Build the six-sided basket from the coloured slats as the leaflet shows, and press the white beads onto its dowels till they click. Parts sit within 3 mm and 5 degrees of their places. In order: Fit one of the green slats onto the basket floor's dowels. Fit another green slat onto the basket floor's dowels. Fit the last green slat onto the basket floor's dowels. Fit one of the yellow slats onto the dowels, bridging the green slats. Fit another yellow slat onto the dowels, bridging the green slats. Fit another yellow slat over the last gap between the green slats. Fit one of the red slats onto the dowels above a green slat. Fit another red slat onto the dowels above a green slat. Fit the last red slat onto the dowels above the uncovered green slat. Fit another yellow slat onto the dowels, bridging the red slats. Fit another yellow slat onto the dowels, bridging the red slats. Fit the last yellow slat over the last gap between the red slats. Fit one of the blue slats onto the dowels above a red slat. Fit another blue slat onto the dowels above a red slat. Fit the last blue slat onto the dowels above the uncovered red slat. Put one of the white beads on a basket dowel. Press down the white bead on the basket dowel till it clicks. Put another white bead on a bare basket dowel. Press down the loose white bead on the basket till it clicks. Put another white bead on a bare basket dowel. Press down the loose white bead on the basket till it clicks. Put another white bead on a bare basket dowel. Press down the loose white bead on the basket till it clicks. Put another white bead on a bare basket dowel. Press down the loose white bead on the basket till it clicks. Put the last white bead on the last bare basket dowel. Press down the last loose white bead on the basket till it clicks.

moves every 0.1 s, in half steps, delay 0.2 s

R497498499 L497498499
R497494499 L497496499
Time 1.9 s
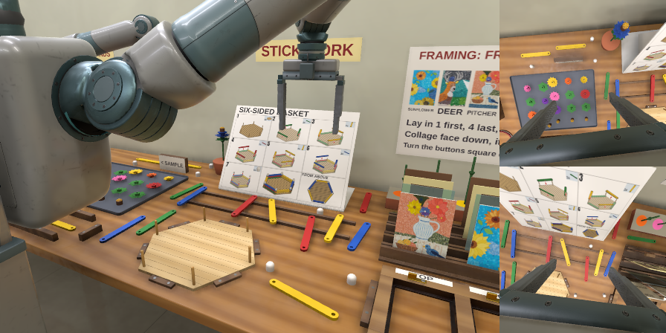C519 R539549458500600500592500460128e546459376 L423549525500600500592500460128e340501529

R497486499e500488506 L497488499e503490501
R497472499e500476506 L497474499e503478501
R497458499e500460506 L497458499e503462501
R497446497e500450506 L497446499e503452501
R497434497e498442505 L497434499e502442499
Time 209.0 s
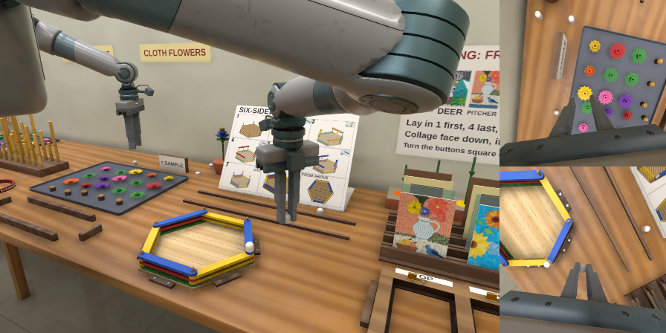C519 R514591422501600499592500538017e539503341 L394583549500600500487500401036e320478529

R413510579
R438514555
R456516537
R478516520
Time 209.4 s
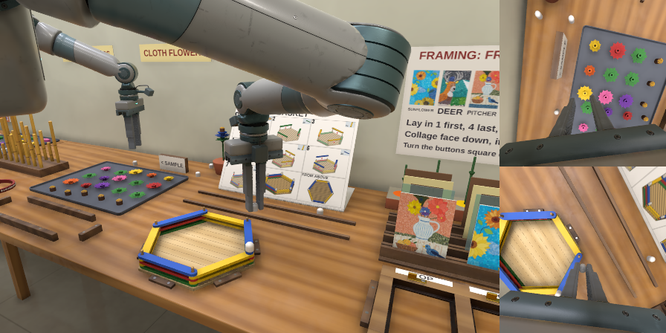C519 R501593435500600500592500538017e536508358 L393583549500600500487500401036e320478529

R488514509
hold
R497504499500500500500
hold
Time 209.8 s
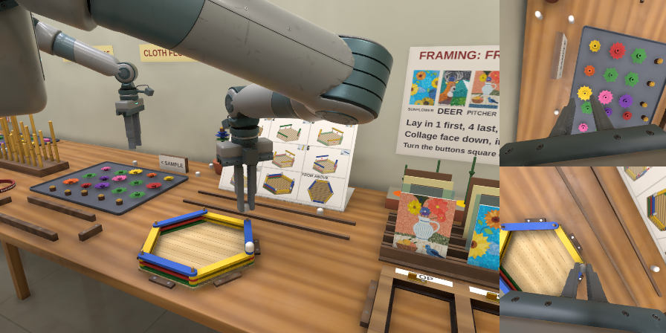C519 R499595437500600500592500538017e534511361 L393583549500600500487500401036e320478529

hold
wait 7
R502502493
R503504490
R503506486
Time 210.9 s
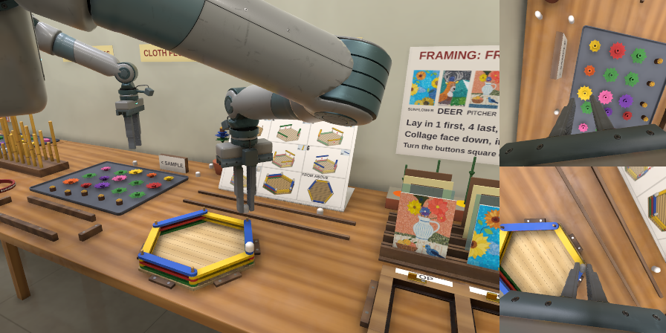C519 R499595437500600500592500538017e534511362 L393583549500600500487500401036e320478529

R503506486
R504506488
R505508490
R503510492
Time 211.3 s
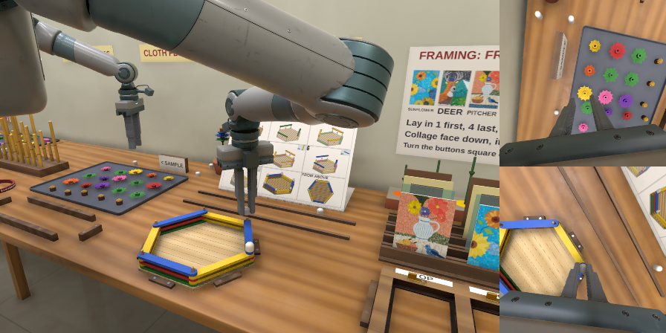C519 R499597436500600500592500538017e534511360 L393583549500600500487500401036e320478529

R502512495
R501512497
R499514498
R499514498
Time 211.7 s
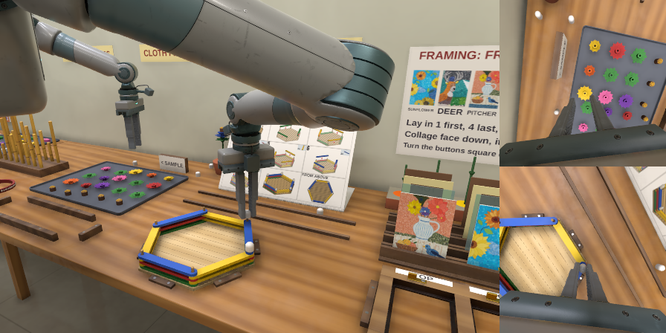C519 R500599435500600500592500538017e534512359 L393583549500600500487500401036e320478529

hold
R499506498
hold
hold
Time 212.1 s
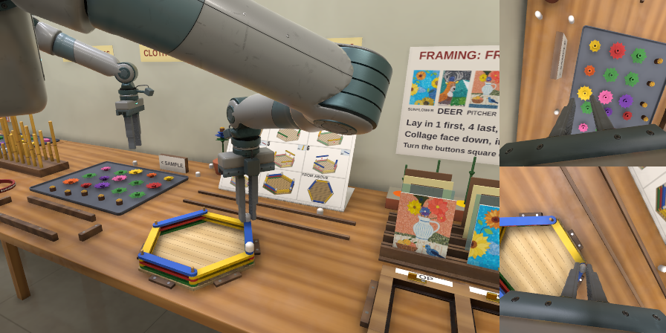C519 R500600435500600500592500538017e533513359 L393583549500600500487500401036e320478529

R499500496500500500510
hold
R499500498
hold
R499492498
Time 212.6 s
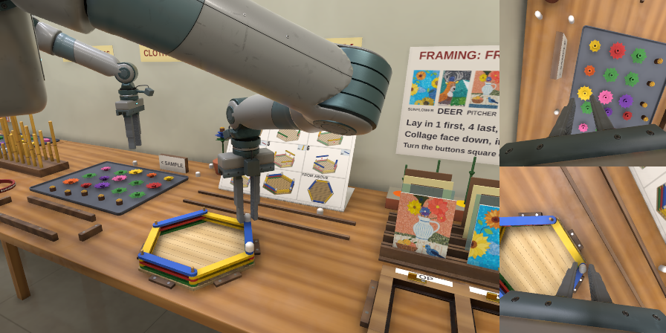C519 R500601435500600500592500538027e533514359 L394583549500600500487500401036e320478529

R499476498
R499462498
R499466498
R501476497
hold
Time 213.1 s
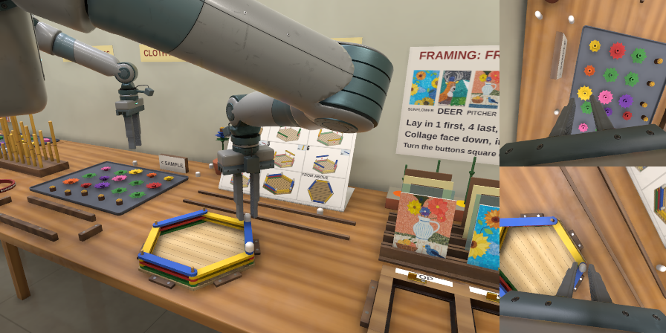C519 R499596435500600500592500538027e534512359 L393583549500600500487500401036e320478529

hold
hold
R499498498500500500481
hold
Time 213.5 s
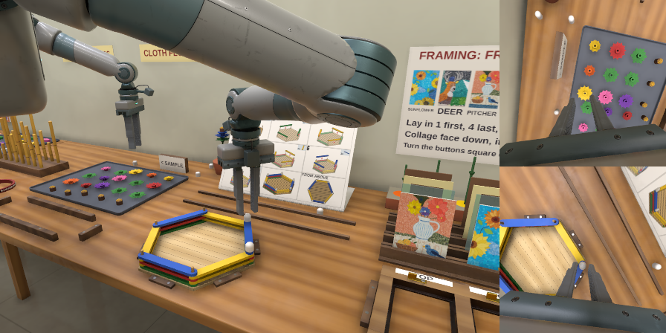C519 R500595435500600500592500538027e534511359 L393583549500600500487500401036e320478529

hold
hold
R499502496
R499508496
R499518496
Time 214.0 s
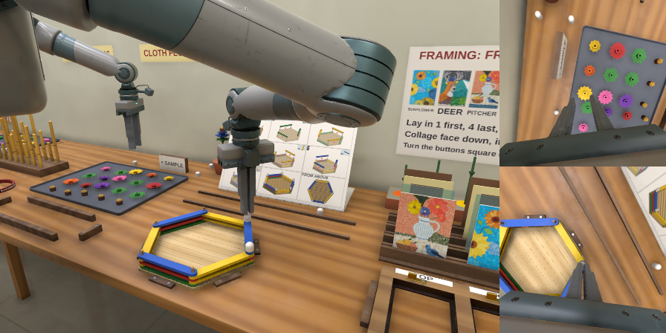C519 R500595435500600500592500538005e534511359 L393583549500600500487500401036e320478529

R499528498
R499530498
R500530496
hold
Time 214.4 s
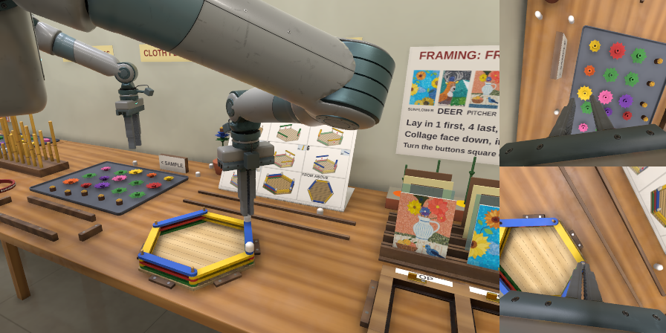C519 R499597435500600500592500538005e534512359 L393583549500600500487500401036e320478529

hold
hold
hold
hold
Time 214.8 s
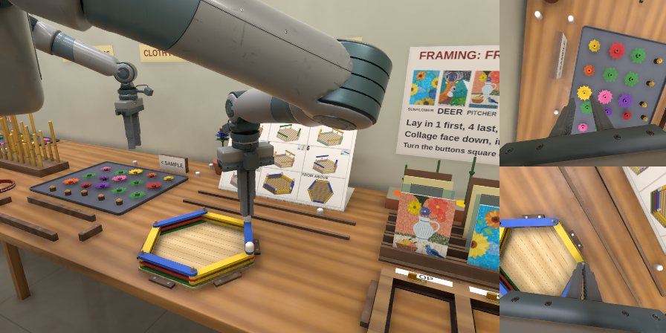C519 R499597435500600500592500538005e534512360 L393583549500600500487500401036e320478529

R500508496
R502488495500500500531e504488500
R508468499e509476501
R520454507500504500500e512468502
R547456522500516500500e509470507
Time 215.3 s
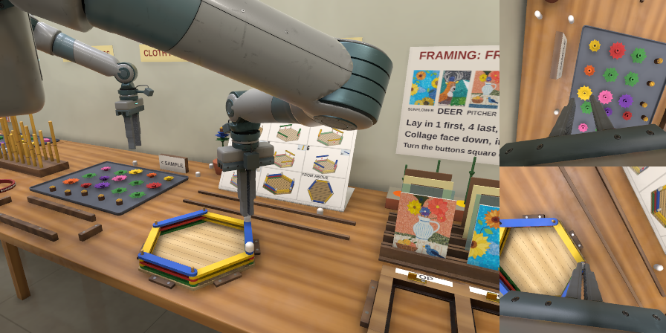C519 R500597435500600500592500538034e534511360 L394584549500600500487500401036e320478529

R577474538500532500500e505480513
R613488557500552500500e499488524
R634496568502566499500e494494535
R645498574502574499500e488496546
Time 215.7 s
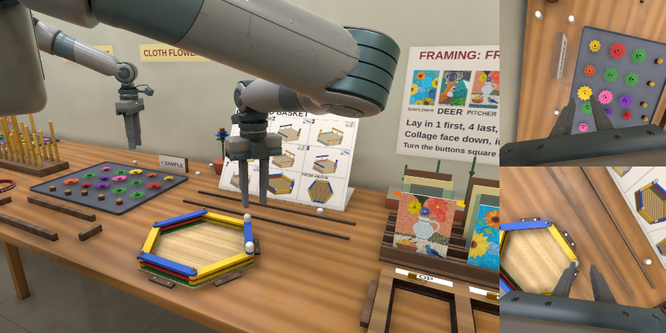C519 R510591441500600499597500525036e535507361 L393583549500600500487500401036e320478529

R647498573502576499500e483498560
R642498571502572499500e479494566
R631498565502564499500
R612500555501548497500
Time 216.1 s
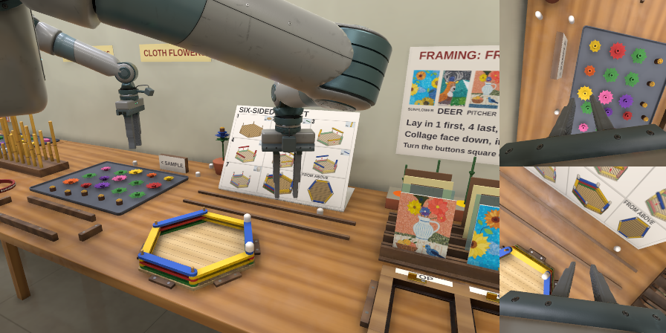C519 R534591453499600500599501483036e533506369 L394583549500600500487500401036e320478529

R588506543501532497471
R555526526
R529546512
R510552503
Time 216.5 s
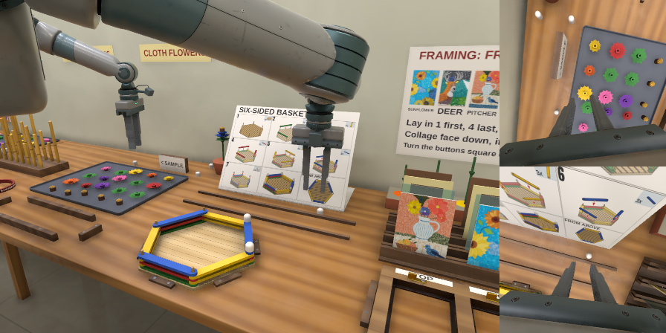C519 R550592461499600500592501462004e529506380 L393583549500600500487500401036e320478529

R504546499501500497532
R499532498
R499522496
R499512498
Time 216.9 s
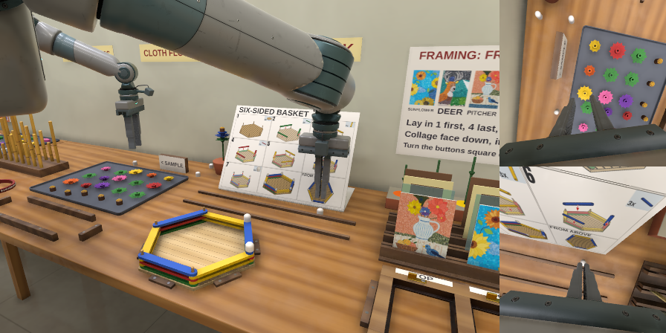C519 R551600461500600500592500461034e526510383 L393583549500600500487500401036e320478529

hold
R499500498
hold
hold
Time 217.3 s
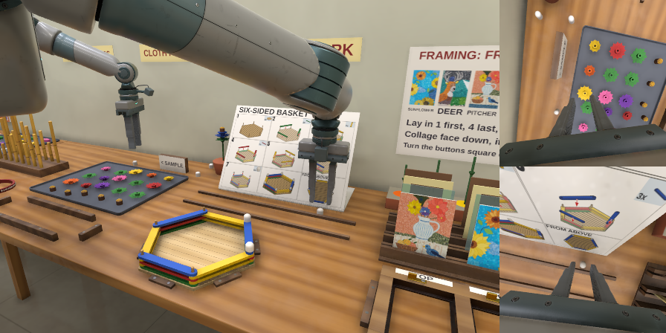C519 R551602462500600500592500461036e526511383 L393583549500600500487500401036e320478529

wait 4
R499496496
hold
hold
hold
R500514496500500500491
R500530494
R500544494
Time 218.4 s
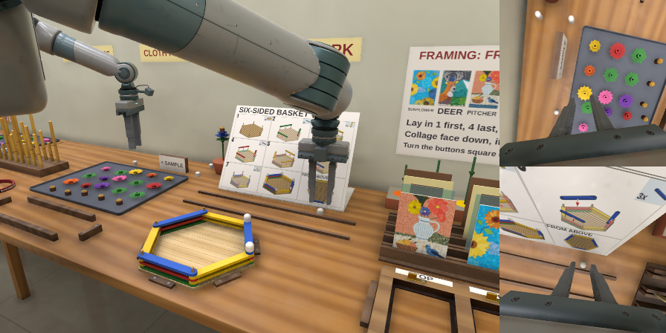C519 R551601461500600500592500461034e526511383 L393583549500600500487500401036e320478529

R498546494
R499534496
hold
R499506496
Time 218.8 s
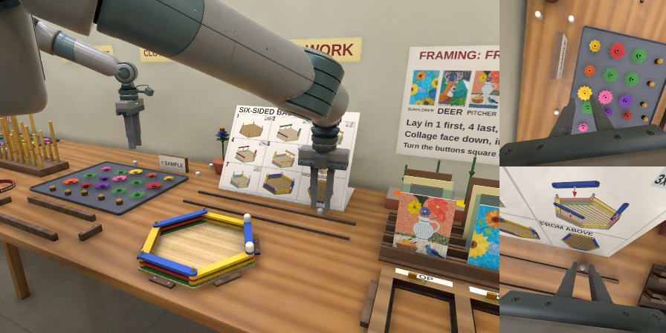C519 R551608461500600500592500461027e523514385 L393583549500600500487500401036e320478529

hold
R499500496500500500473
hold
hold
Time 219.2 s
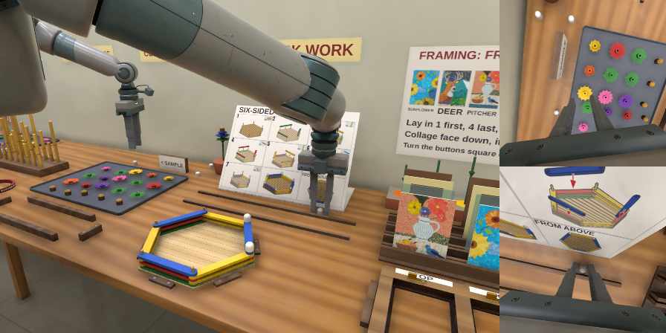C519 R551610461500600500592500461026e523515385 L393583549500600500487500401036e320478529

hold
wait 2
R499476496
R494452496e518476491
R479420491e535460473
